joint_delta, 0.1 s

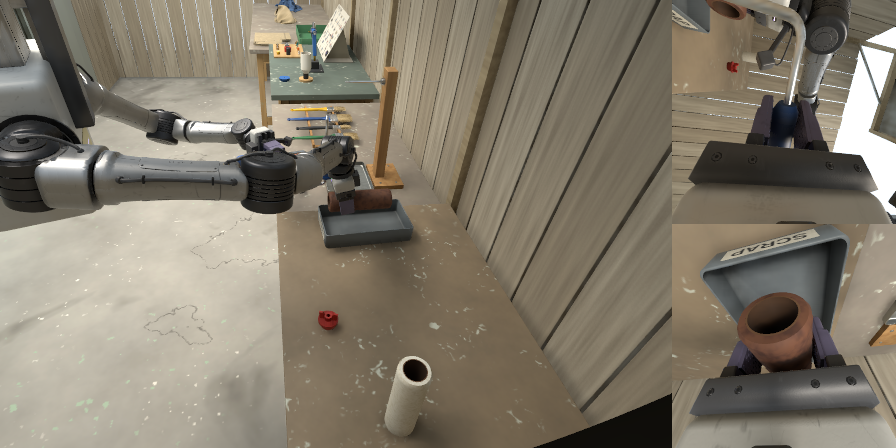R joints 84 20 -101 63 81 -71 -117, 677 -140 104, 17 -5 -98, 27 96 0, 57. L joints 40 32 -53 102 120 -26 25, 530 5 211, 24 -97 3, 1 3 100, 28. Torso joints 381. Base. Camera 228 -936 753, 37 69 -62, 90 -44 4

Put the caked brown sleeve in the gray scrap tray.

R472492498477485523494490 L500499501499500500499473
